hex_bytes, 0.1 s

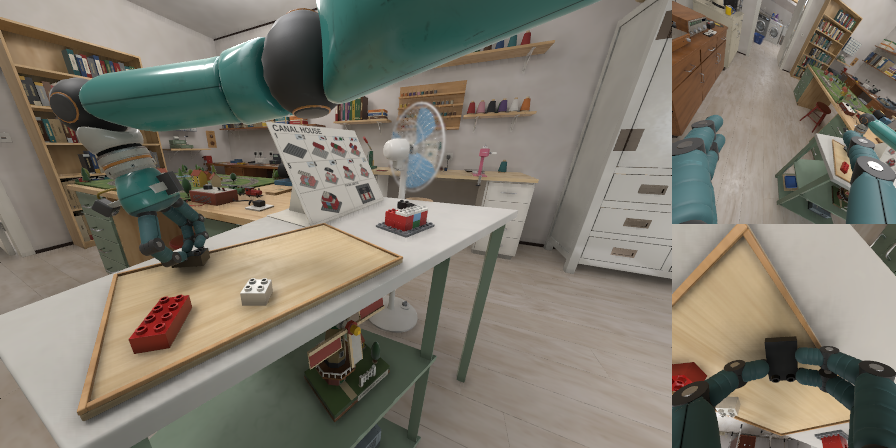R -247 174 343, 33 94 5, -14 0 99, 25, tips 0 -23 130, 12 19 131, -12 19 131. L -332 -176 -351, -66 37 65, 54 -37 76, 126, tips 0 75 145, 12 -74 147, -12 -74 147. Base. Head -45 19. Camera 203, 0 33 95, 100 0 0

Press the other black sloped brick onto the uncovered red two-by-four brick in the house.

7818247A77B0872803EAD80080C7FB800800800800800800800800800800800800000800800800800800800800800800800800800800800
